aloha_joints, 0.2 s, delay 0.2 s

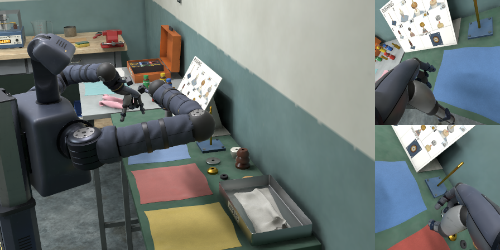R joints 98 30 -87 113 64 -78 73, 515 -17 143, 1 6 -100, 97 25 2, 14, tips 15 27 124, 15 67 126, 7 44 74, -10 40 66, -22 39 60. L joints 93 53 -74 133 69 -101 89, 446 182 160, -2 -6 -100, -97 -25 3, 72, tips 16 13 123, 16 -105 124, 6 -43 74, -10 -40 66, -22 -39 60. Torso joints 618. Base. Camera -427 -1422 843, 54 76 -37, 81 -59 -2
[1.631, 0.930, -1.285, 2.323, 1.203, -1.767, 1.560, 0.75, 0.016, 0.013, 0.123, 0.016, -0.105, 0.124, 0.006, -0.043, 0.074, -0.010, -0.040, 0.066, -0.022, -0.039, 0.060, 1.716, 0.527, -1.520, 1.977, 1.122, -1.360, 1.271, 0.14, 0.015, 0.027, 0.124, 0.015, 0.067, 0.126, 0.007, 0.044, 0.074, -0.010, 0.040, 0.066, -0.022, 0.039, 0.060, 0.618, 0.000, 0.000, 0.000]

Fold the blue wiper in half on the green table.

[1.614, 0.950, -1.289, 2.310, 1.185, -1.727, 1.506, 0.63, 0.015, 0.003, 0.124, 0.015, -0.095, 0.125, 0.006, -0.043, 0.074, -0.010, -0.040, 0.067, -0.021, -0.039, 0.060, 1.713, 0.510, -1.527, 1.980, 1.105, -1.380, 1.316, 0.26, 0.015, 0.017, 0.124, 0.015, 0.077, 0.126, 0.007, 0.044, 0.074, -0.010, 0.040, 0.065, -0.021, 0.039, 0.060, 0.618, 0.000, 0.000, 0.000]
